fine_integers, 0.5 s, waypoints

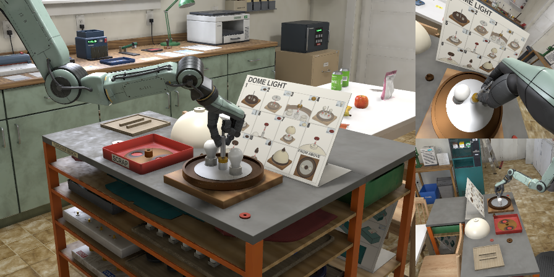R 653 -159 137, -1 14 -99, 100 8 0, 1, tips 20 42 148, 21 71 149, 8 54 76, -14 52 67. Base. Camera 148 -1456 606, 32 90 -31, 94 -33 -1
65322,-15890,13694,-20516,-22336,-1457,144,2010,4173,14832,2142,7071,14938,835,5383,7609,-1356,5223,6740,0,0,0

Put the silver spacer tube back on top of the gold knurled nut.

65336,-15908,13013,-20512,-22332,-1455,0,2010,4773,14631,2243,6467,14735,829,5354,7632,-1355,5230,6743,0,0,3
